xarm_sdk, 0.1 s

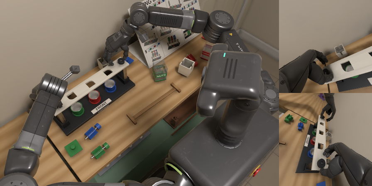R 574 -37 150, 0 0 -100, 33 94 0, 44, tips 10 16 124, 24 75 126, 6 74 125, -10 40 66, -21 39 60. L 565 277 149, 0 0 -100, -98 -21 0, 43, tips 20 -16 125, 23 -74 125, 7 -75 125, -10 -40 66, -21 -39 60. Base. Camera -16 332 905, 44 -36 -83, -65 -76 -1
right.set_servo_cartesian([573.8, -36.8, 149.6, 180.0, 0.0, 160.5])
right.set_gripper_position(389)
right.move_thumb(10.3, 15.6, 124.3)
right.move_index(23.7, 74.6, 125.5)
right.move_middle(6.2, 74.5, 125.2)
right.move_ring(-9.7, 40.1, 65.7)
right.move_little(-21.4, 38.6, 59.6)
left.set_servo_cartesian([564.8, 277.0, 148.8, 179.9, 0.0, -77.7])
left.set_gripper_position(383)
left.move_thumb(19.8, -16.2, 124.8)
left.move_index(23.2, -73.9, 125.4)
left.move_middle(6.5, -75.1, 125.4)
left.move_ring(-9.8, -39.8, 66.0)
left.move_little(-21.1, -38.6, 60.0)
base.move(0.0, 0.0, 0.0)

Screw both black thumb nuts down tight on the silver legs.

right.set_servo_cartesian([561.8, -46.5, 150.5, 180.0, 0.0, 160.3])
right.set_gripper_position(407)
right.move_thumb(16.3, 14.9, 124.3)
right.move_ring(-9.8, 39.7, 65.2)
right.move_little(-20.8, 38.7, 58.9)
left.set_servo_cartesian([549.7, 282.3, 149.0, 179.9, -0.1, -77.8])
left.set_gripper_position(401)
left.move_thumb(13.5, -14.0, 124.7)
left.move_index(23.2, -73.6, 125.3)
left.move_middle(6.9, -74.7, 125.7)
left.move_ring(-9.9, -40.3, 66.1)
left.move_little(-20.8, -38.5, 60.1)
base.move(-0.2, 0.0, 0.0)
